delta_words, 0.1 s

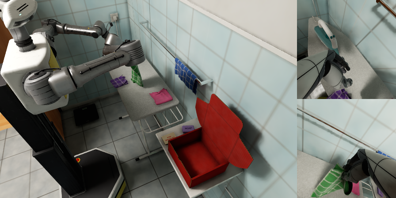R -131 716 1121, 7 99 16, 96 -11 25, 0, tips 17 42 135, 26 55 136, 6 54 136, -11 51 131. L -264 767 1369, 60 61 -52, -5 -62 -79, 26, tips 15 -30 134, 25 -71 136, 7 -72 135, -11 -72 131. Base. Camera 999, -4 70 71, 100 6 0

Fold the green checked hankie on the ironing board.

R right 1 cw 1 open 1t502516495i497491497m500495498 L right 0 open 1t500500500i500500500m500500500r500500500 B500500500
